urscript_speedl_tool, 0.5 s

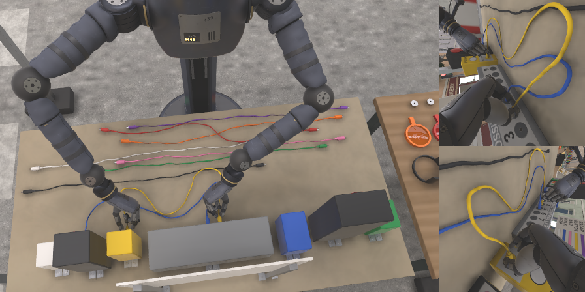R -280 1223 218, -7 66 -75, 96 24 12, 11, tips 15 28 124, 15 65 125, 6 43 74, -10 40 66, -22 39 59. L 27 1223 257, 18 68 -71, 98 -14 12, 0, tips 18 -38 123, 16 -55 124, 7 -45 63, -10 -42 56, -22 -42 51. Base. Camera 1274, 2 92 39, 100 -2 0

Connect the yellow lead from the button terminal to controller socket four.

speedl(in_tool([-0.005, -0.013, -0.029, 0.02, 0.01, 0.02]), a=5) # right
rq_move(227) # right
set_thumb([0.000, 0.000, 0.000]) # right
set_index([0.000, 0.000, 0.000]) # right
set_middle([0.000, 0.000, 0.000]) # right
set_ring([0.000, 0.000, 0.000]) # right
set_little([0.000, 0.000, 0.000]) # right
speedl(in_tool([-0.003, 0.004, -0.034, -0.02, 0.00, -0.03]), a=5) # left
rq_move(221) # left
set_thumb([-0.004, 0.042, 0.009]) # left
set_index([-0.006, -0.042, 0.011]) # left
set_middle([-0.002, 0.003, 0.022]) # left
set_ring([-0.001, 0.003, 0.014]) # left
set_little([0.000, 0.005, 0.011]) # left
set_base([0.000, 0.000, 0.000])
